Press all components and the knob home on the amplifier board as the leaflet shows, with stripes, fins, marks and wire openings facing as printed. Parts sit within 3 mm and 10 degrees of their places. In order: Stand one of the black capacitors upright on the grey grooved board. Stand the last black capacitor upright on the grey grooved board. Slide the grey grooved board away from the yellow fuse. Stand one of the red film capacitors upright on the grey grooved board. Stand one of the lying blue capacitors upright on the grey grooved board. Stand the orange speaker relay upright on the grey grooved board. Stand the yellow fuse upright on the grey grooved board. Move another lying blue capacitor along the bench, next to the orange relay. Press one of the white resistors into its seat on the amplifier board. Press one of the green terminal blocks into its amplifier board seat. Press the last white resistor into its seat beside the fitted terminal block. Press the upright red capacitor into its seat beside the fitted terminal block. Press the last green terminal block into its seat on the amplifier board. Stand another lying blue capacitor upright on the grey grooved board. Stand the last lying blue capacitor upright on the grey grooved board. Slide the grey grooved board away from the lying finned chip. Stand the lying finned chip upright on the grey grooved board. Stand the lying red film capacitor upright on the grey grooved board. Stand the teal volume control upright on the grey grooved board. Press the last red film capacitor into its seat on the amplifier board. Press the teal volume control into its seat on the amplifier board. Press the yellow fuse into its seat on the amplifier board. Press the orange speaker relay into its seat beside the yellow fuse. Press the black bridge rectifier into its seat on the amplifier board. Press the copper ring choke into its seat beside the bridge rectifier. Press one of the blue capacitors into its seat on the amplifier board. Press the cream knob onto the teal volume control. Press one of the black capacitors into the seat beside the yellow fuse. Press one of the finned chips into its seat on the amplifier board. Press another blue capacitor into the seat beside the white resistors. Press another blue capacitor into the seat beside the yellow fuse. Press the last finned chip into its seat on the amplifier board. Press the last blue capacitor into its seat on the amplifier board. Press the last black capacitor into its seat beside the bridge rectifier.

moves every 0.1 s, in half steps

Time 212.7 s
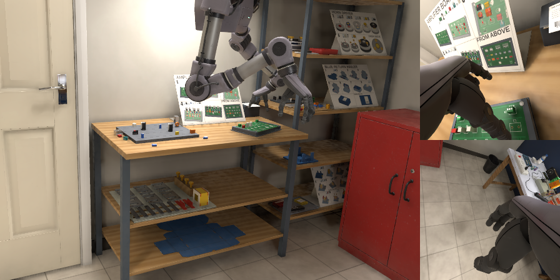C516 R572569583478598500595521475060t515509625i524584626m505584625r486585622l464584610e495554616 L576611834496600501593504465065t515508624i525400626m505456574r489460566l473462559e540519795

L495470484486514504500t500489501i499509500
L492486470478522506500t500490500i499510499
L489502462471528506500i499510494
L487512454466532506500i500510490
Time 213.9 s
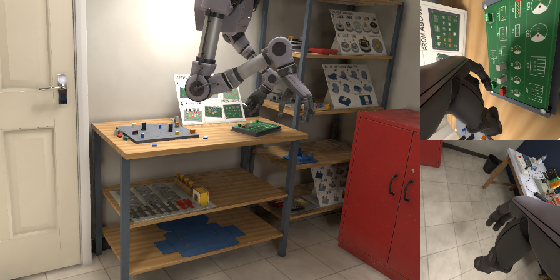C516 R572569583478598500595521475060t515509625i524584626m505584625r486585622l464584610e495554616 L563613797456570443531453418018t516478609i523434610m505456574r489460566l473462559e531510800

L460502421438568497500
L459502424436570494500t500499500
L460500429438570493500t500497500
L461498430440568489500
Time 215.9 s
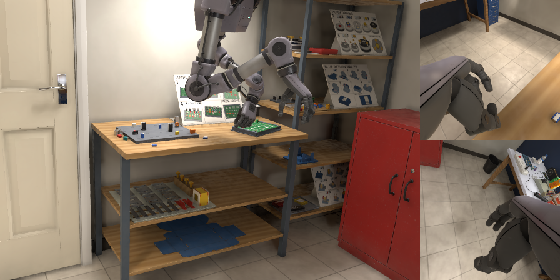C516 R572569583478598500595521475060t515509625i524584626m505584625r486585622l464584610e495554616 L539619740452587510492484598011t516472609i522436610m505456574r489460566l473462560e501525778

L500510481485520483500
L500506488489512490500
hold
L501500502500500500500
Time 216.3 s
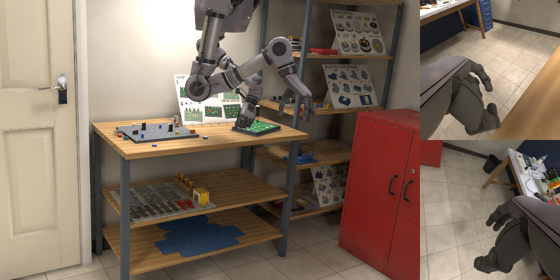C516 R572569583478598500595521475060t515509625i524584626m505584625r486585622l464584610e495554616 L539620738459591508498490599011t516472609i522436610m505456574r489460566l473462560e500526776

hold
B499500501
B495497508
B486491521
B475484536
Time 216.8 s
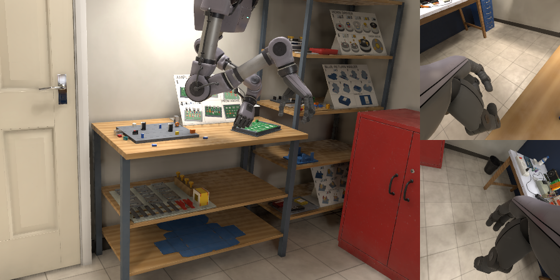C516 R573569584479598499595521477060t515509625i524584626m505584625r486585622l464584610e494554615 L536620738458591507495490599011t516472609i522436610m505456574r489460566l473462560e494526774

B466479550
B459474561
B453469569
B449466575
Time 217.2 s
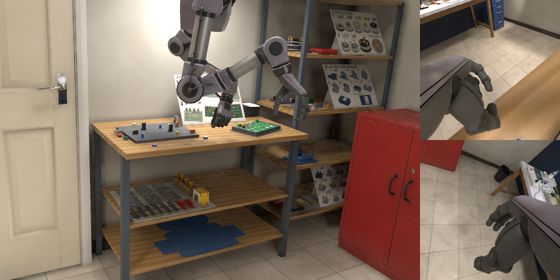C516 R569569588479598496597521491060t515509625i524584626m505584625r486585622l464584610e486554606 L511620735458591501481490598011t516472609i522436610m505456574r489460566l473462560e459526763

B449466576
B452468573
B456470567
B461474559
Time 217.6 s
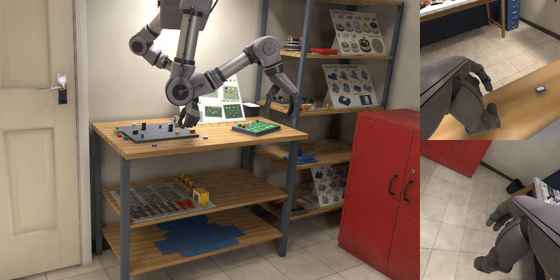C516 R561569592480598491597521514060t515509625i524584626m505584625r486585622l464584610e478554592 L470620721458591491459490590011t516472609i522436610m505456574r489460566l473462560e419526740

B467479550
B476485536
B486491521
hold
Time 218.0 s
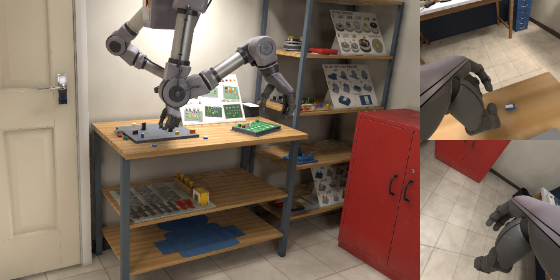C516 R558569594481598489595521525060t515509625i524584626m505584625r486585622l464584610e475554584 L453620712460591487449490585011t516472609i522436610m505456574r489460566l473462560e399526725

hold
hold
hold
hold
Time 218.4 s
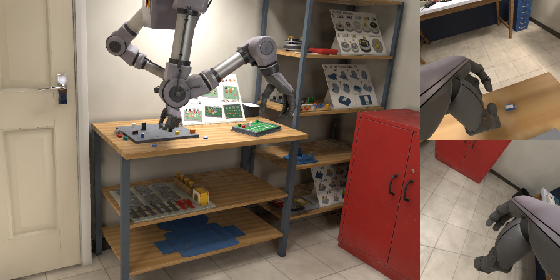C516 R558569594481598489595521525060t515509625i524584626m505584625r486585622l464584610e475554584 L453620712460591487449490585011t516472609i522436610m505456574r489460566l473462560e400526725

hold
L500514500
L498530501
L500544500
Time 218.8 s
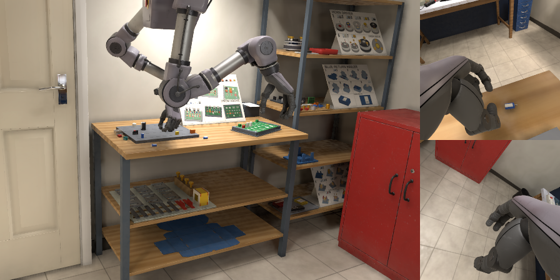C516 R558569594481598489595521525060t515509625i524584626m505584625r486585622l464584610e475554584 L452622712460591487449490585011t516472609i522436610m505456574r489460566l473462560e401528723

L497550499
L499544498
L499530498
L500514500
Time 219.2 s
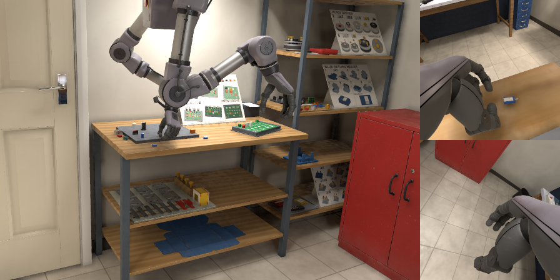C516 R558569594481598489595521525060t515509625i524584626m505584625r486585622l464584610e475554584 L452632711460590486449490585011t516472609i522436610m505456574r489460566l473462560e405534719

hold
hold
hold
L479514489500502500500
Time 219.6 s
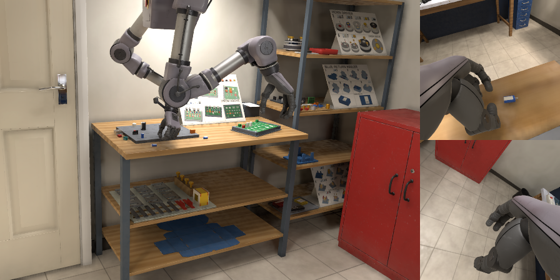C516 R558569594481598489595521525060t515509625i524584626m505584625r486585622l464584610e475554584 L452632711460591487449490585011t516472609i522436610m505456574r489460566l473462560e405534718

L463528480500504500500
L460532480500504500500
L477530488
L491524496
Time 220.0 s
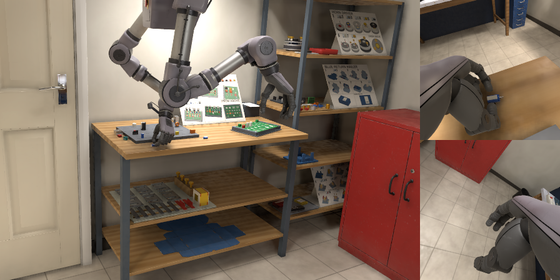C516 R558569594481598489595521525060t515509625i524584626m505584625r486585622l464584610e475554584 L445638708459591488451490586011t516472609i522436610m505456574r489460566l473462560e405535713

L496518498
L499510498
L500506500
hold
Lt499497500i500501501
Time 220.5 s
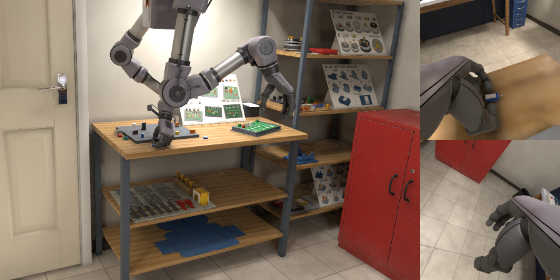C516 R558569594481598489595521525060t515509625i524584626m505584625r486585622l464584610e475554584 L445640708460591487451490586011t516472608i522436609m505456574r489460566l473462560e406536712

Lt500494500i500504501
hold
Li500504500
Li499504500
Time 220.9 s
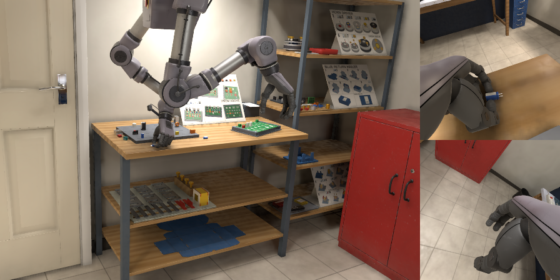C516 R558569594481598489595521525060t515509625i524584626m505584625r486585622l464584610e475554584 L445640707460591487451490586003t516466608i522440609m505456574r489460566l473462560e406536712

Li500504501
Lt499501501i500501501
Lt499500500i500501500m500500499r500500499l500500499
Lt499499499i500501499m500500497r500500497l500500497
Lt500498499i500503499
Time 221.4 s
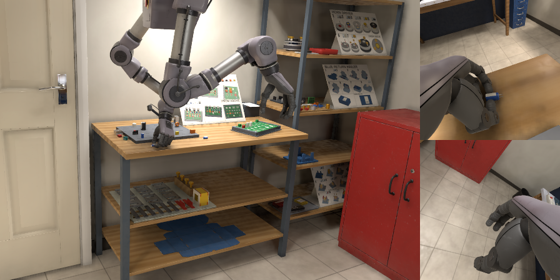C516 R558569594481598489595521525060t515509625i524584626m505584625r486585622l464584610e475554584 L445640707460591487451490586002t516466607i522442608m505456573r489460565l473462558e406537712

Lm500500497r500500497l500500497
Li500502500m500500497r500500497l500500498
hold
L499502503m500500497r500499498l500499498
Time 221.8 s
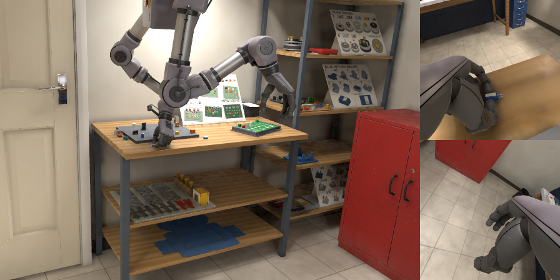C516 R558569594481598489595521525060t515509625i524584626m505584625r486585622l464584610e475554584 L445641708460591487451490586002t516466607i522442608m505456570r489460562l473462555e406537712

L499496503
L498486501
L498472501t500498500m500500499r500499499
L498460501
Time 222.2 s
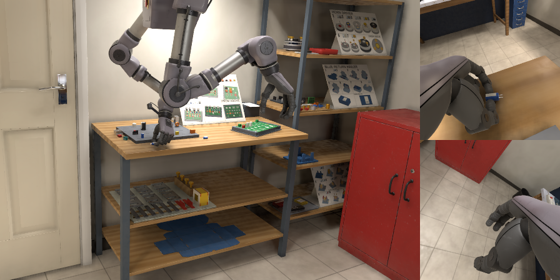C516 R558569594481598489595521525060t515509625i524584626m505584625r486585622l464584610e475554584 L445639708460591488451490586002t516466607i522442609m505456567r488459560l473461554e404535713

L494450506501496506500l500500501
L486444511506492515500m500500501r500500501
L474458518510486524500
L463476524513482534500
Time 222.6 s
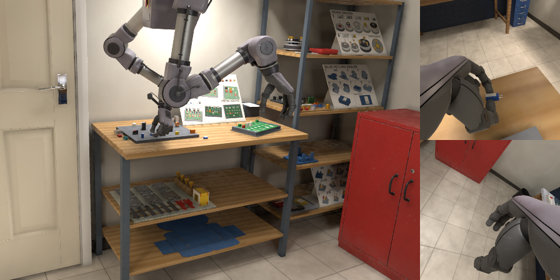C516 R558569594481598489595521525060t515509625i524584626m505584625r486585622l464584610e475554584 L442627710452587489447481583002t516466608i522442609m505456568r488458560l473461555e398528717

L457484533519476544500
L453486538527470549500
L448482545535464556500
L444480550542460559500
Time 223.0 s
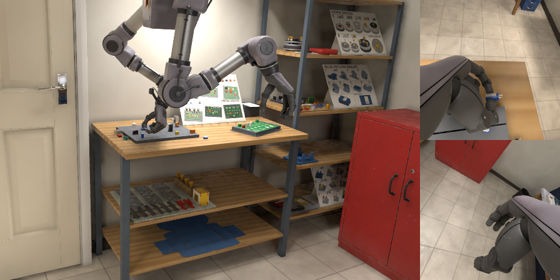C516 R558569594481598489595521525060t515509625i524584626m505584625r486585622l464584610e475554584 L431623717427567489444449565002t516466608i522442609m505456568r488458561l473461555e397526720

L444478554550458561500
L445478556556454560500
L449478556562454556500
L453478558566456552500i500503499
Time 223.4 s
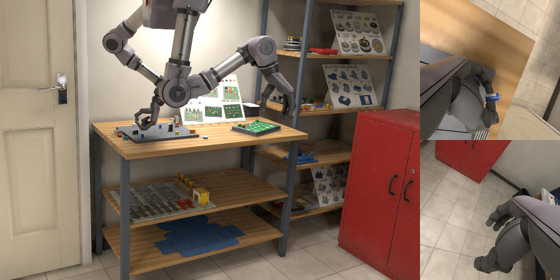C516 R558569594481598489595521525060t515509625i524584626m505584625r486585622l464584610e475554584 L418617728409537481460411521002t516466608i522442609m505456568r488458561l473461555e397524723

L459478557571456549500t500497499r500500499
L463480555572458543500m500500499l500500499
L466482555576460538500
L469484558582464535500r500500499
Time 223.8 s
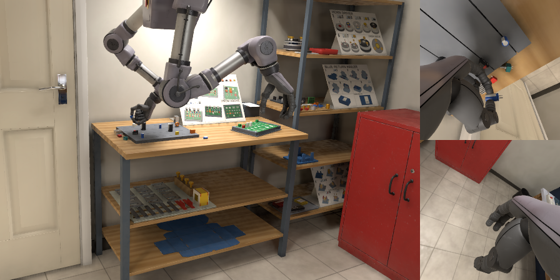C516 R558569594481598489595521525060t515509625i524584626m505584625r486585622l464584610e475554584 L410612739408520465493407464001t515466608i522443609m505456567r488458560l473461554e397524725

L474484558585468529500t501497499m500500499
L475484557587470525500
L476484558587472521500
L481484558587476518500
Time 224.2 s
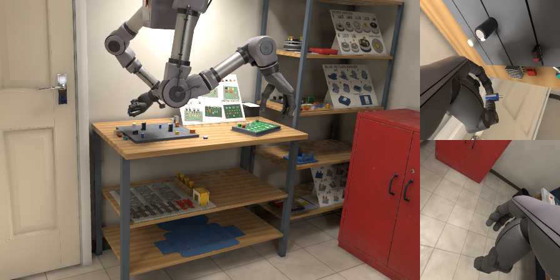C516 R558569594481598489595521525060t515509625i524584626m505584625r486585622l464584610e475554584 L405609750413525458520439423001t516466608i522442609m505456566r488458559l473461554e399526724

L487486552580482513500
L490488546573488510500
L491488540565492508500
L493490535557494506500
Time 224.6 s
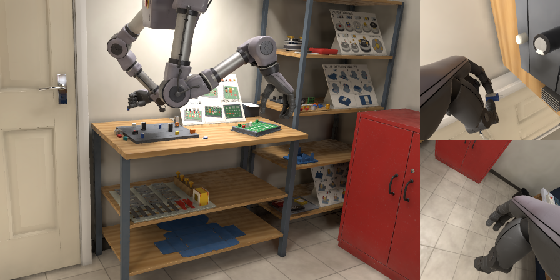C516 R558569594481598489595521525060t515509625i524584626m505584625r486585622l464584610e475554584 L402607762415540466535496407001t516466608i522442609m505456566r488458559l473461554e402529723

L496494528546496503500
L499498522536498502500t501498499
L500500512519500500500m500500501r500500501
hold
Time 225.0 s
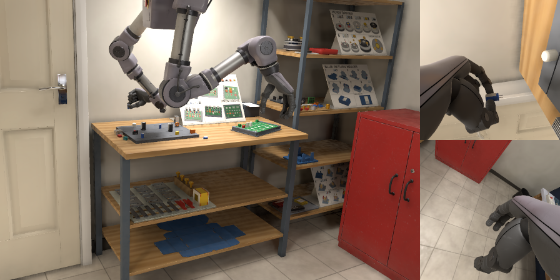C516 R558569594481598489595521525060t515509625i524584626m505584625r486585622l464584610e475554584 L402606767415546475537521410001t516466608i522442609m505456566r488458559l473461554e404532722

Ll500500501
Lm500500501
L499500498500500500500 B501500500
B506497503
B515492508
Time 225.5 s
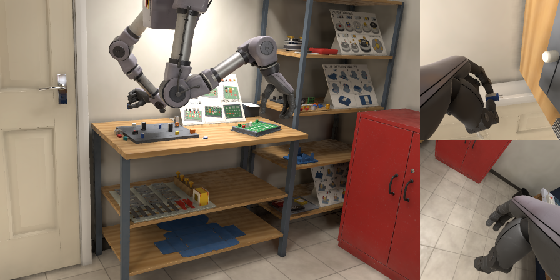C516 R558569594481598489594521525060t515509625i524584626m505584625r486585622l464584610e476554584 L401606767415546476537521410001t516466608i522442609m505456568r488458560l473461555e404531722

B526486515
B536481520
B546476526
B553472529
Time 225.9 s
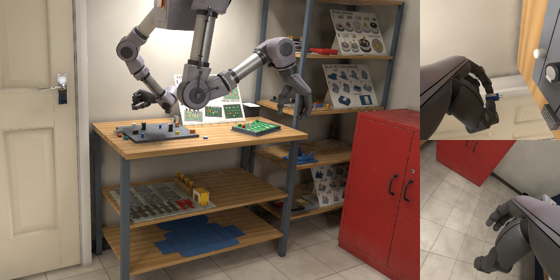C516 R576569596482598488593521531060t515509625i524584626m505584625r486585622l464584610e494554581 L410606759416546471542521412002t516466608i522442609m505456568r488458560l473461555e415531715

B557470532
B559469533
B560469534
B559470533
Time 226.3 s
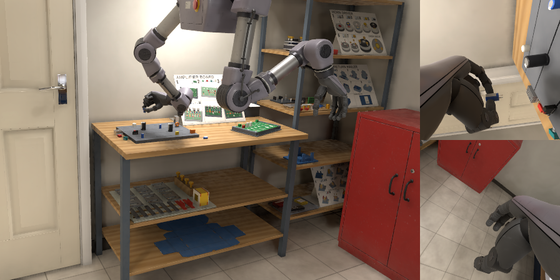C516 R604569600483598487590521538060t515509625i524584626m505584625r486585622l464584610e527554579 L424606750419546464549521416002t516466608i522442609m505456568r488458560l473461555e436531704

B554472531
B548475527
B542478524
B531483518
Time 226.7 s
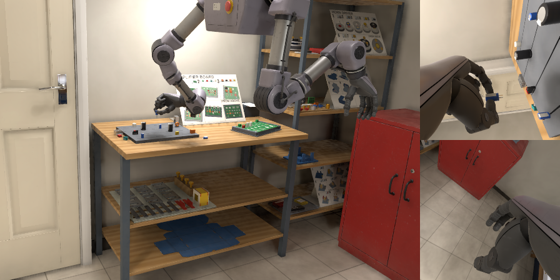C516 R632569608484598485586521546060t515509625i524584626m505584625r486585622l464584610e555554580 L440606741422546457557521420002t516466608i522442609m505456568r488458560l473461555e454531697

B521488512
B510494506
hold
hold
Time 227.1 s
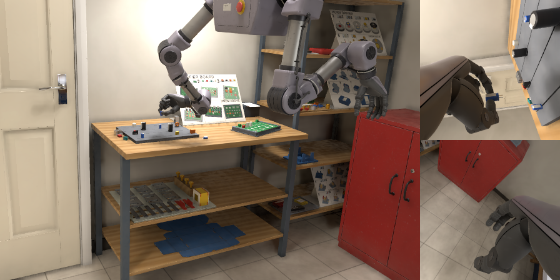C516 R642569611485598485585521548060t515509625i524584626m505584625r486585622l464584610e563554580 L446606738424546455559521422002t516466608i522442609m505456568r488458560l473461555e459532695

hold
hold
hold
hold
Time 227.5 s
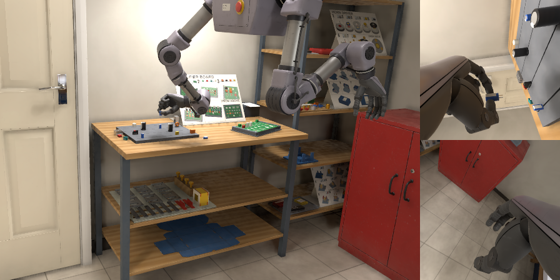C516 R641569611485598485585521548060t515509625i524584626m505584625r486585622l464584610e563554580 L445606738424546455559521422002t516466608i522442609m505456568r488458560l473461555e459531695

L500512500
L500524500
L500542500
L500552500
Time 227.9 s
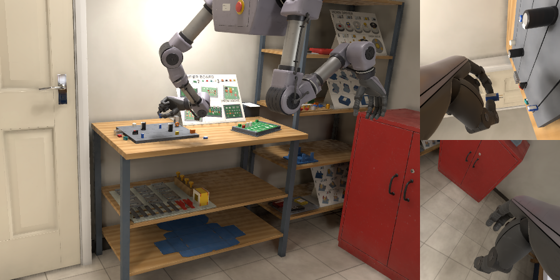C516 R641569611485598485585521548060t515509625i524584626m505584625r486585622l464584610e563554580 L445611738424546455559521422002t516466608i522442609m505456568r488458560l473461555e462535695

L499548498
L499534498
L500518500
hold
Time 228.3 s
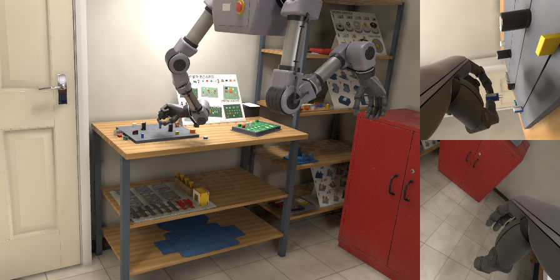C516 R641569611485598485585521548060t515509625i524584626m505584625r486585622l464584610e563554580 L445618738424546455559521422002t516466608i522442609m505456568r488458560l473461555e468540694

hold
hold
hold
hold
L498520501506542499500
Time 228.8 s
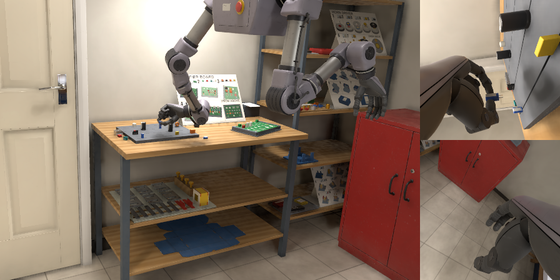C516 R641569611485598485585521548060t515509625i524584626m505584625r486585622l464584610e563554580 L445619739422547457557522421002t516466608i522443609m505456568r488458560l473461555e468539694

L497540499510576497500
L497548488505560497500
L500542496
L504530507502506499500
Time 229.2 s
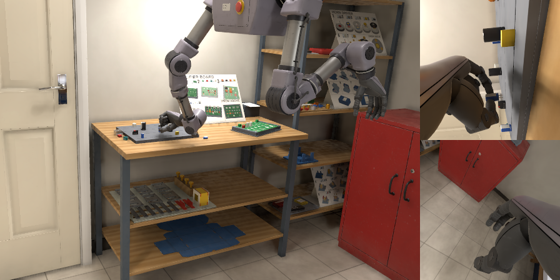C516 R641569611485598485585521548060t515509625i524584626m505584625r486585622l464584610e563554580 L445628739413548487527524407002t516466608i522443609m505456568r488458560l473461555e470541684

L503522501
L498514497
L499508498
L501504502
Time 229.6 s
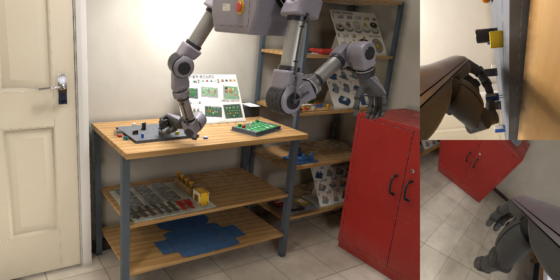C516 R641569611485598485585521548060t515509625i524584626m505584625r486585622l464584610e563554580 L445630739413548487527524407002t516466608i522443609m505456568r488458560l473461555e473543685

L501504502
L500504500
hold
L500502500
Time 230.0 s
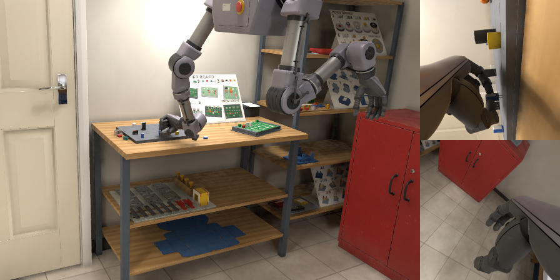C516 R641569611485598485585521548060t515509625i524584626m505584625r486585622l464584610e563554580 L445631739413548488527524407002t516466608i522443609m505456568r488458560l473461555e473543685

hold
hold
hold
L500502500
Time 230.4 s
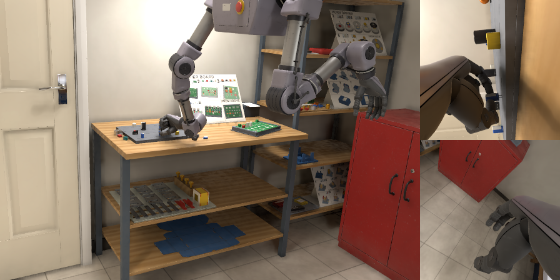C516 R641569611485598485585521548060t515509625i524584626m505584625r486585622l464584610e563554580 L445631739413548488527524407002t516466608i522443609m505456568r488458560l473461555e474543685

L500506500
L500506500
L500506500
hold
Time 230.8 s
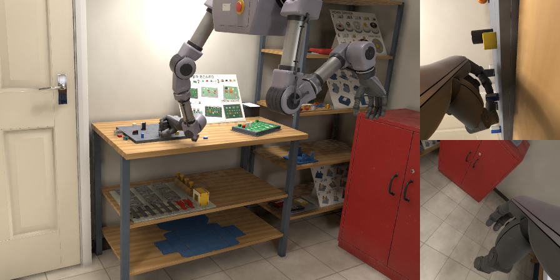C516 R641569611485598485585521548060t515509625i524584626m505584625r486585622l464584610e563554580 L445632739413548488527524407002t516466608i522443609m505456568r488458560l473461555e475544685

Lt500498500i500502499
Lt500499500i500501500
Lt500501500i500499500
hold
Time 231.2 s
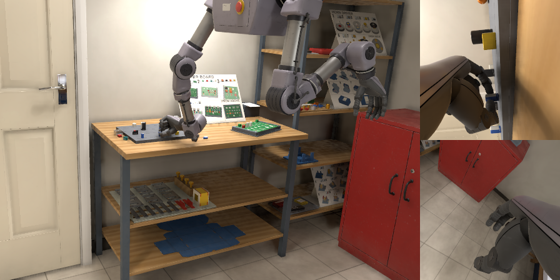C516 R641569611485598485585521548060t515509625i524584626m505584625r486585622l464584610e563554580 L445632739413548488527524407003t516467608i522442609m505456568r488458560l473461555e475544685

Lt500501500i500499500
Lt500501500i500499500
Lt500504500i500497500
Lt500505500i500494500m500500502r500501502l500500501
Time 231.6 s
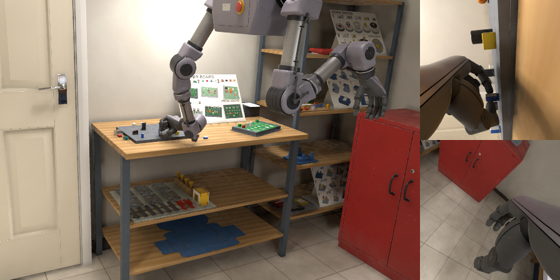C516 R641569611485598485585521548060t515509625i524584626m505584625r486585622l464584610e563554580 L445632739413548488527524407006t516469608i522439609m505456568r488458560l473461555e475544685

Lm500500504r500501504l500501503
Lm500500505r500501504l500501504
Lr500501503
Lm500500502r500500502l500500502
Lm500500501r500500502
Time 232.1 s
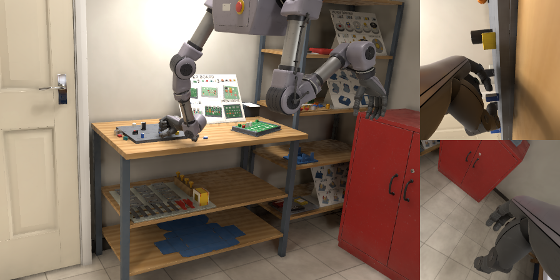C516 R641569611485598485585521548060t515509625i524584626m505584625r486585622l464584610e563554580 L445632739413548488527524407012t516472608i523435609m505456574r489460565l473462559e475544685

Lm500500501
hold
L502498499
L506484499
L511468498
L513446499t500499500
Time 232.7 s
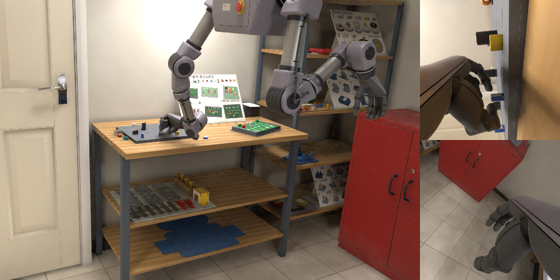C516 R641569611485598485585521548060t515509625i524584626m505584625r486585622l464584610e563554580 L446629739414549488527524407012t516472608i523435609m505456574r489460566l473462559e472542684

L515432498
L511436498
L504448500
L500448500494500501500
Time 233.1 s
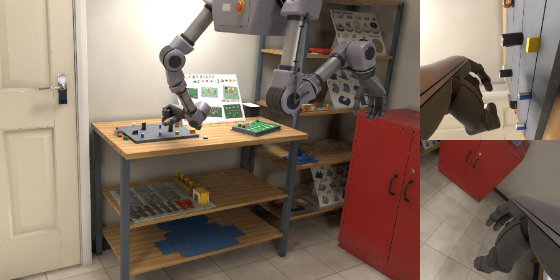C516 R641569611485598485585521548060t515509625i524584626m505584625r486585622l464584610e563554580 L449617739414549488527524407011t516472608i523435609m505456574r489460566l473462559e463535682

L498446501488498503500
L498460501477496504500
L502486499466496506500
L506502499454496509500
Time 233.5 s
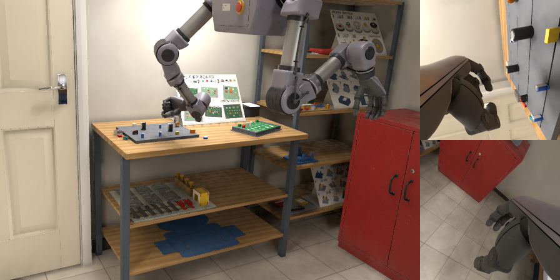C516 R641569611485598485585521548060t515509625i524584626m505584625r486585622l464584610e563554580 L448609738413545479528510405011t516471608i523435609m505456574r489460566l473462559e457530685

L506510499444496508500
L512514500435496504500
L516516500426498500500
L525518504417502494500
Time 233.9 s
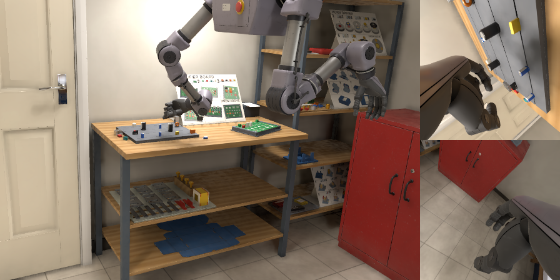C516 R641569611485598485585521548060t515509625i524584626m505584625r486585622l464584610e563554580 L450611737413528460530467410011t516471608i523435609m505456574r489460566l473462559e459532692

L530516503414506488500
L536516506411512483500
L542516508412514478500
L548516511414516470500
